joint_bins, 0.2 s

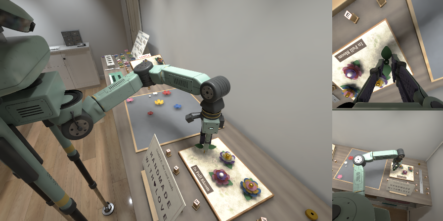R joints -23 104 82 95 75 96 135, 688 -231 933, 0 0 -100, 50 87 0, 19. Torso joints 618. Base. Camera 397 -567 1406, 29 76 -58, 92 -38 -4

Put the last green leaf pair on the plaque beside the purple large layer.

127 126 129 130 129 126 128 37 128 128 128 128
